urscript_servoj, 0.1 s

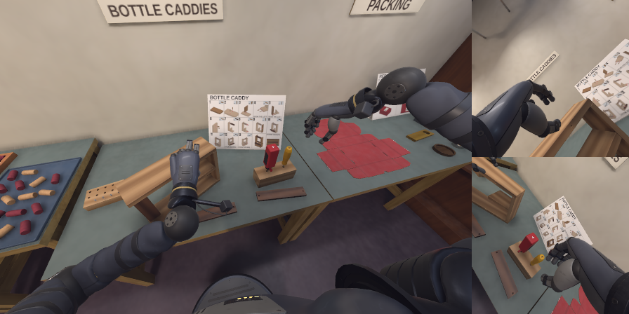R joints 88 86 -75 115 95 -64 1, 470 -360 317, 0 1 -100, 88 48 1, 30, tips 15 25 124, 21 69 126, 3 69 125, -13 70 122, -28 72 109. L joints 30 26 -65 133 -45 -78 56, 498 46 278, 84 4 -55, -55 17 -82, 40, tips 15 -19 124, 24 -74 125, 6 -75 125, -10 -40 66, -21 -39 59. Torso joints 742. Base. Head -12 47. Camera 128 -17 653, 67 -14 -73, -21 -98 0
servoj([1.5405, 1.5094, -1.3134, 2.0067, 1.6615, -1.1255, 0.0126]) # right
rq_move(177) # right
set_thumb([0.015, 0.025, 0.124]) # right
set_index([0.021, 0.069, 0.126]) # right
set_middle([0.003, 0.069, 0.125]) # right
set_ring([-0.013, 0.070, 0.122]) # right
set_little([-0.028, 0.072, 0.109]) # right
servoj([0.5264, 0.4589, -1.1347, 2.3144, -0.7876, -1.3674, 0.9704]) # left
rq_move(148) # left
set_thumb([0.015, -0.019, 0.124]) # left
set_index([0.024, -0.074, 0.125]) # left
set_middle([0.006, -0.075, 0.125]) # left
set_ring([-0.010, -0.040, 0.066]) # left
set_little([-0.021, -0.039, 0.059]) # left
set_torso([0.742])
set_base([0.000, 0.000, 0.0000])
set_head([-0.2083, 0.8202])

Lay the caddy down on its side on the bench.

servoj([1.5411, 1.5088, -1.3130, 2.0069, 1.6613, -1.1259, 0.0136]) # right
servoj([0.4231, 0.4597, -1.2268, 2.2621, -1.1302, -1.3684, 1.1130]) # left
set_middle([0.006, -0.074, 0.125]) # left
set_ring([-0.010, -0.040, 0.067]) # left
set_base([0.000, 0.000, 0.0002])
